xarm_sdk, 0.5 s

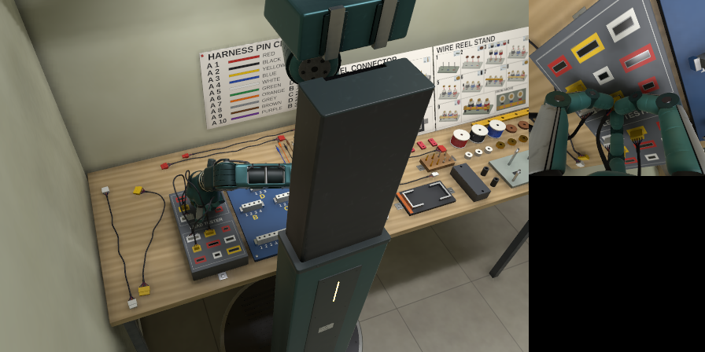R 216 226 835, 9 9 -99, -86 -49 -12, 5, tips 0 -14 137, 5 3 133, -11 6 137. Base. Camera -611 385 1924, 61 -26 -75, -37 -93 2
arm.set_servo_cartesian([216.5, 225.7, 835.1, -173.0, 1.7, -59.9])
arm.set_gripper_position(29)
arm.move_thumb(0.0, -14.1, 137.4)
arm.move_index(5.1, 2.9, 132.6)
arm.move_middle(-10.8, 6.2, 136.8)
base.move(0.0, 0.0, 0.0)

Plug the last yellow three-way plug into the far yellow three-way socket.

arm.set_servo_cartesian([216.8, 223.5, 831.5, -169.3, 8.0, -59.6])
arm.set_gripper_position(0)
arm.move_thumb(0.0, -7.1, 132.4)
arm.move_index(3.1, 1.9, 131.6)
arm.move_middle(-2.8, 1.2, 131.8)
